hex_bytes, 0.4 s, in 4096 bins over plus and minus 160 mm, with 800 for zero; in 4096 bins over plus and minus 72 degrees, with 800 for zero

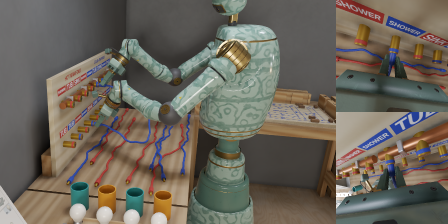R -277 382 1501, -55 79 -25, 9 36 93, 18. L -287 548 1418, -50 84 20, 10 -17 98, 15. Base. Camera 1460, 2 32 95, 100 -6 0

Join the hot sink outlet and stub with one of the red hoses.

82D8067278037FA7FFB4D7F57F371E800800800B4E800800800
